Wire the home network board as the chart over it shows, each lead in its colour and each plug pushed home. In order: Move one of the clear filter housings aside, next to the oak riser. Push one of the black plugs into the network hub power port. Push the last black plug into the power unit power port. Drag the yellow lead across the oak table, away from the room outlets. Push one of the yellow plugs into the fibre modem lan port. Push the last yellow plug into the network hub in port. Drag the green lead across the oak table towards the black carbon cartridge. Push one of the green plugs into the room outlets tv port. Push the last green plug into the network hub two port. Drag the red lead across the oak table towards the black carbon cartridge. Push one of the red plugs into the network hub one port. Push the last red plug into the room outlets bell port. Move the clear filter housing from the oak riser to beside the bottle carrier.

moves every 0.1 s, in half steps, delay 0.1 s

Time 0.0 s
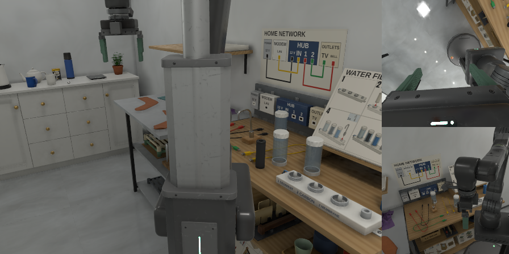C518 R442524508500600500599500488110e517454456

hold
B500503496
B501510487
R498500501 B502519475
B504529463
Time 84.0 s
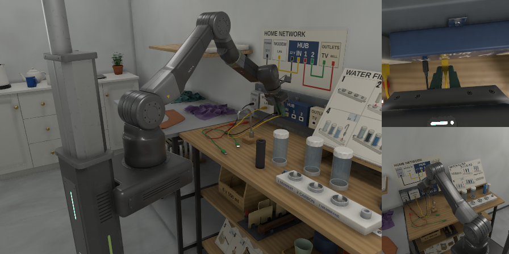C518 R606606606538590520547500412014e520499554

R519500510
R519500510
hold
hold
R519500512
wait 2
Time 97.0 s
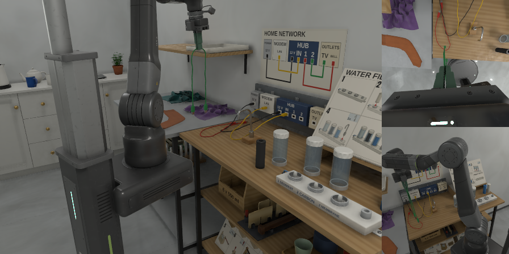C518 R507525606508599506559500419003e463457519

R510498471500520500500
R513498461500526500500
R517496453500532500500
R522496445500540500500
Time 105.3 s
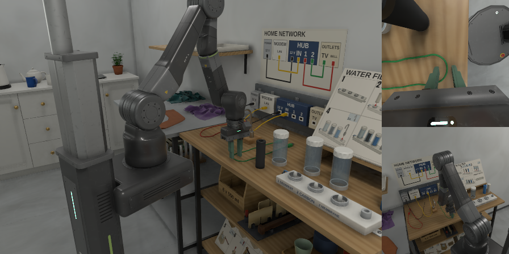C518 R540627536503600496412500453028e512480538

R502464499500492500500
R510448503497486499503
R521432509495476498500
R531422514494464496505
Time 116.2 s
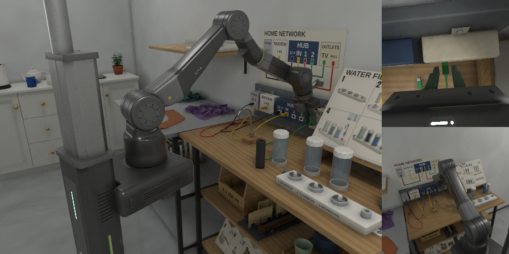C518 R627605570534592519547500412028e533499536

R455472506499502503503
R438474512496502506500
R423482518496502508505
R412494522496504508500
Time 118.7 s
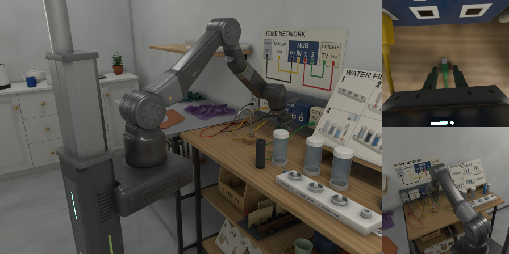C518 R602628586525596515553500415034e528505550

hold
R497500499
R498498501500500500466
hold
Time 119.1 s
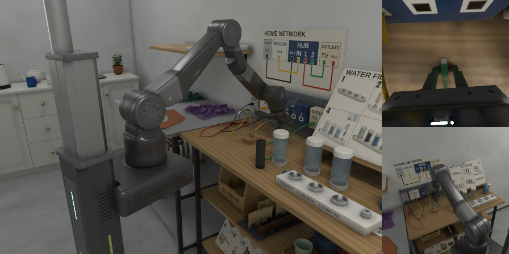C518 R602629586525596515553500415034e529506551

hold
hold
hold
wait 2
R497490499
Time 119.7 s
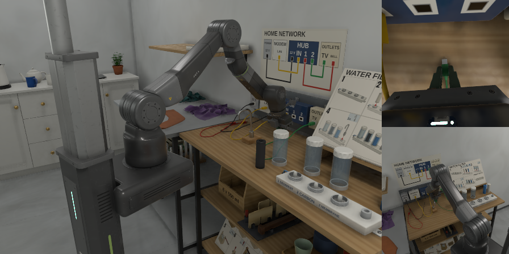C518 R602629586525596515553500415014e529506551

R497480499
R497462499
R499450498
R500454500
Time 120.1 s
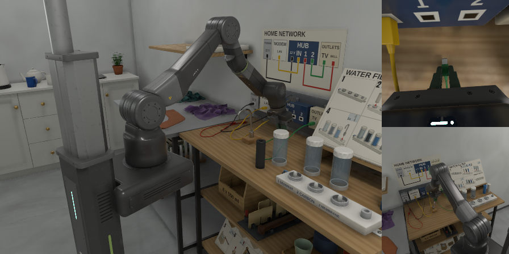C518 R602623586525596515553500415014e527504550

R498468501
R498484501
hold
R499498498
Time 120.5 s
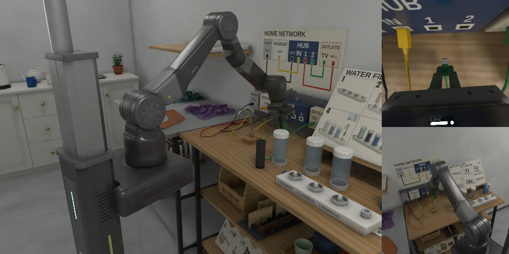C518 R602618586525596515553500415014e525500548

hold
R499496498
R503490497500502500500
R510482492
R519470489500504500500
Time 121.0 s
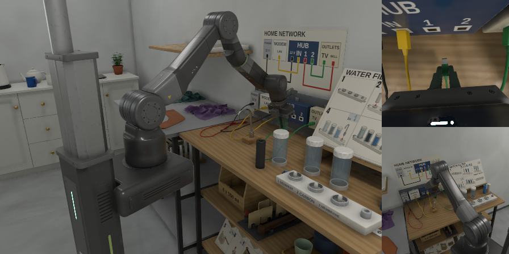C518 R603617586525596515552500415014e525499548

R527460486500506500500
R529456487500506500500
R527460488500504500500
R521472492500504500500
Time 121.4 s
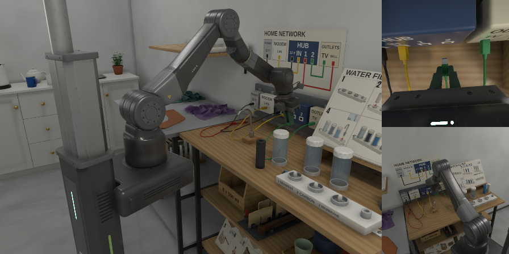C518 R609608583525596514549500413014e526497545

R511484496
R504492500
R500496500
hold
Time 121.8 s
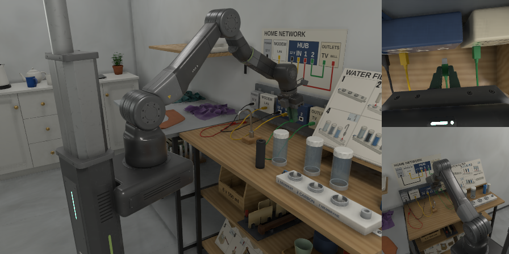C518 R612605583525596514547500412014e527497544

hold
R500498500
R506500504501500497500
R514500508
R517498511
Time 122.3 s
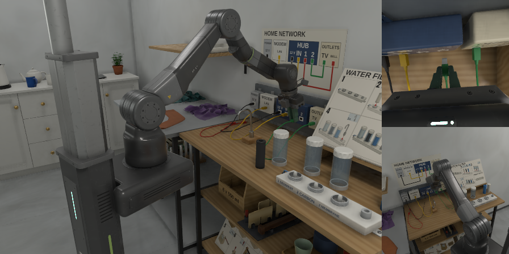C518 R613606583526596514547500412014e527498544

R517498511
R519498510
R519498510
R519498510
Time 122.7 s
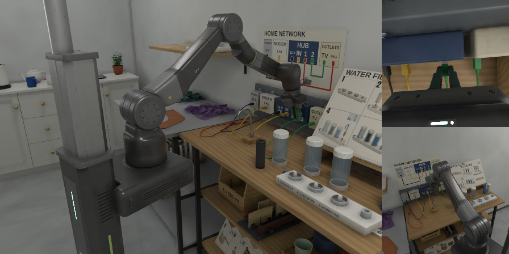C518 R617606586526596514547500412014e529501545

R521500511501500497500
R519500510502500495500
R519500510
hold
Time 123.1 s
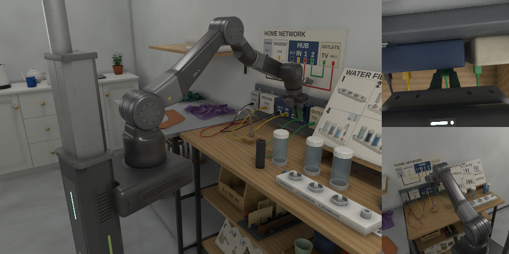C518 R619606587526596513547500412014e531504546

hold
R503500501
R495500498
R492500496503500497500
hold
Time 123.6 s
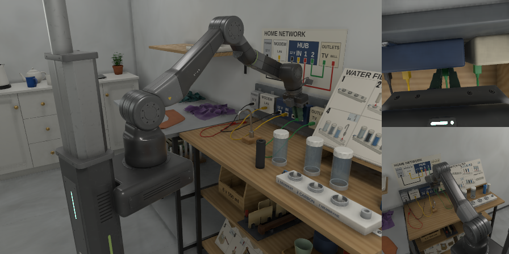C518 R619606587527595514548500412014e530503546

hold
R497496499500500500500
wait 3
R497498499
hold
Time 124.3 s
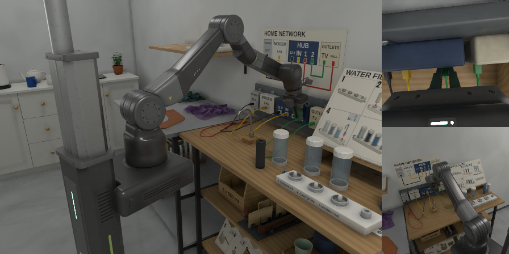C518 R619606587528595515548500412014e530502545

hold
hold
R497498499500500500514
hold
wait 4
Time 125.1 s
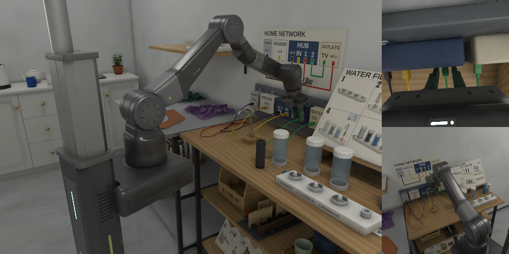C518 R619606587528595515548500412028e530502545

hold
R496492500
R492484496
R485470499500502500500
R476456505498504501496
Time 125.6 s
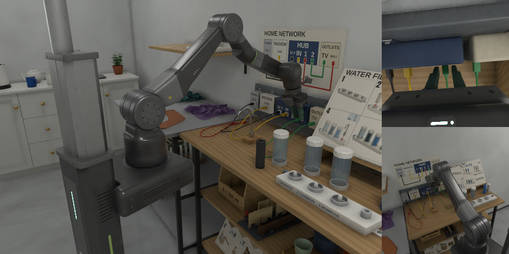C518 R618604586528595515547500412028e529501545

R463446514499506503500
R448438522499510503495
R435442531497514503500
R422454542498516505500
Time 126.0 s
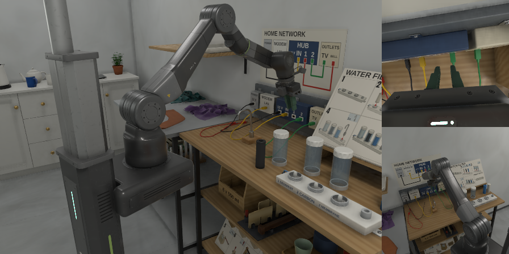C518 R609592590527595512542500409023e522493545

R414470549498516505500
R411482554498516505500
R410492555498516505500
R409496553500516504500
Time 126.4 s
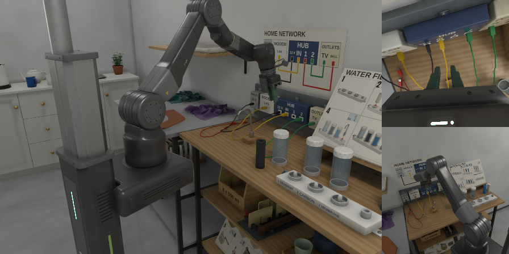C518 R590586601525597507530500405023e510486548

R405500544500516506500
R403504532498518507500
R402512517498520507500
R399516504500520506500
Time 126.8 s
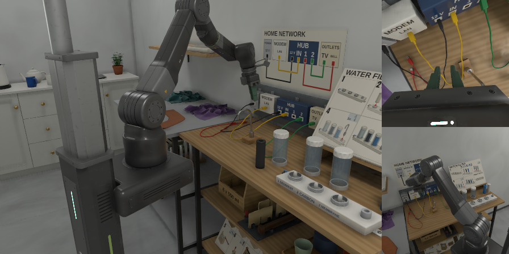C518 R569587610521598503517499401023e500483553

R397520492500520506500
R396522485501522508500
R396526484499522509500
R395526482499522509500
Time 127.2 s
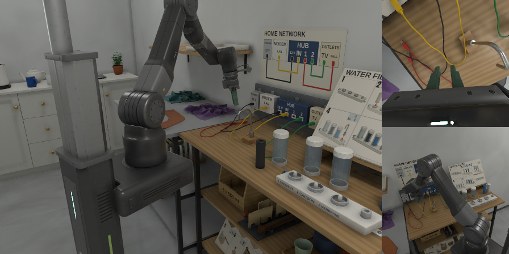C518 R547592608517599500500500400023e490478553

R396528484501520508500
R400530484502520506500
R409540485500516506500
R420552485500512506500
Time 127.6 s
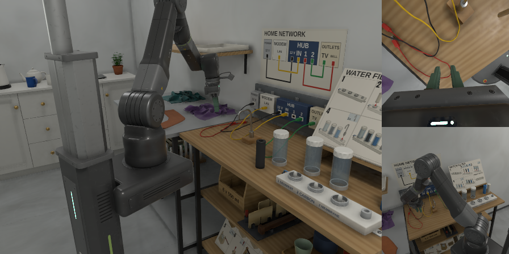C518 R524599605512599498485500401023e480475553

R438560487501508504500
R453558490501504502500
R469546492
R483532494
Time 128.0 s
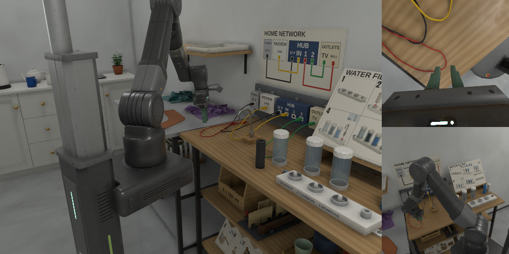C518 R511612603510600498480500402023e476478558

R490516497
R497504497
hold
hold
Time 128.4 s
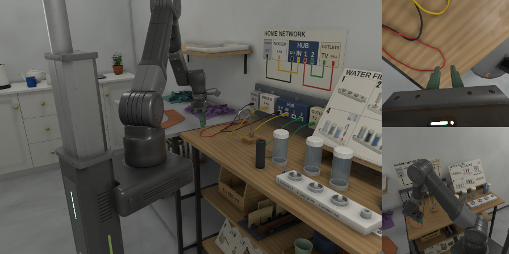C518 R510615603509600498480500402023e475480561

R499502498
R502512499501500502500
R502524499502498506500
R504542500504496509500
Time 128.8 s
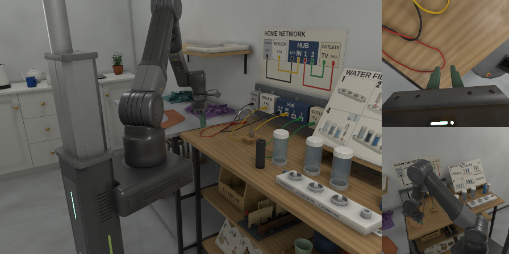C518 R510617603508600498480500402023e476481562

R506552500502496512500
R506548498502496510500
R502536499502498506500
R499524498
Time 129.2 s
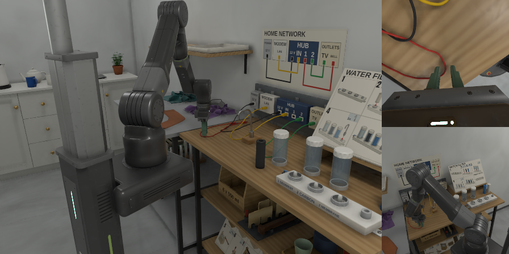C518 R511628603501600500483500401023e481488567

R501512497
R501504497
hold
R499500498500500500477
hold
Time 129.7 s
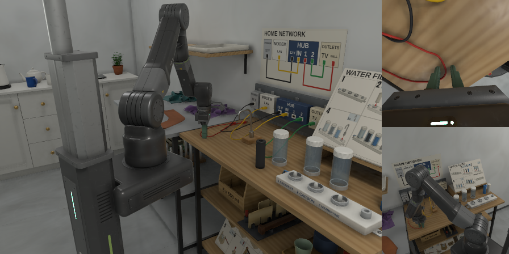C518 R511630603500600500483500401023e482490569

hold
hold
hold
hold
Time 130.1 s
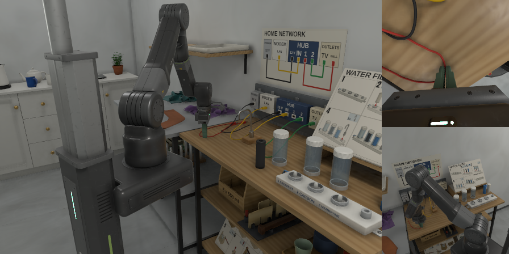C518 R511630603500600500483500401003e482490570

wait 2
R499496496
R498490494
R495478493
R491468488
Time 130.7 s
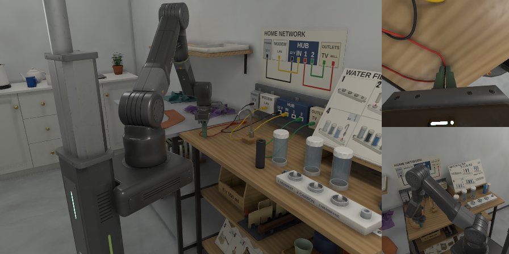C518 R511629603500600500483500401003e482489569

R485454478500502500500
R477442468
R467430457501504502500
R462422450
